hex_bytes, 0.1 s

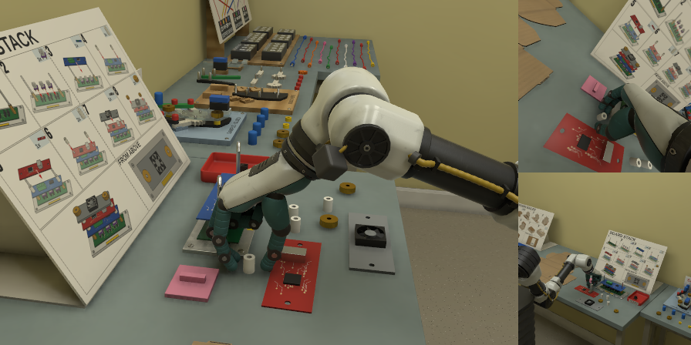R -1 354 554, 0 100 0, -99 0 15, 26, tips 15 26 125, 24 67 126, 6 67 125, -10 40 66, -21 39 60. Base. Camera 372, 1 40 92, 100 -3 0

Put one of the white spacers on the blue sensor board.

800800800800800800CBD7FF8528018007A78007FF7BB7FF800800800800800800800800800
